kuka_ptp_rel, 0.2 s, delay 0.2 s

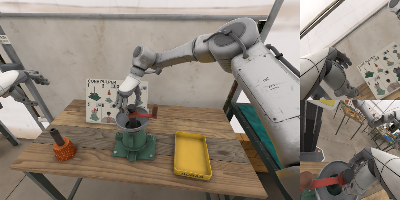R joints 106 34 -120 64 -12 73 71, 629 -3 1151, 0 -2 -100, -64 77 -2, 53, tips 13 16 134, 25 86 135, 7 85 135, -11 86 131. L joints 23 71 -9 132 41 -55 45, 631 336 1262, 54 -15 -83, -80 21 -56, 69, tips 12 -8 134, 25 -94 136, 6 -94 135, -11 -95 131. Torso joints 823. Base. Head -9 36. Camera 144 -11 1538, 80 -12 -58, -15 -99 0

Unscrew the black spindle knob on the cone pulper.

R: PTP_REL {A1 0.72, A2 1.08, A3 -0.81, A4 2.65, A5 0.06, A6 -4.77, A7 4.50}
R: GRIP(41.9)
R: SET_thumb({thumb_x 0.9, thumb_y 7.5, thumb_z 0.0})
R: SET_index({index_x 0.0, index_y -6.8, index_z 0.0})
R: SET_middle({middle_x 0.0, middle_y -6.9, middle_z 0.0})
R: SET_ring({ring_x 0.0, ring_y -7.1, ring_z 0.0})
L: PTP_REL {A1 0.11, A2 -0.07, A3 -0.15, A4 -0.23, A5 0.04, A6 0.09, A7 -0.12}
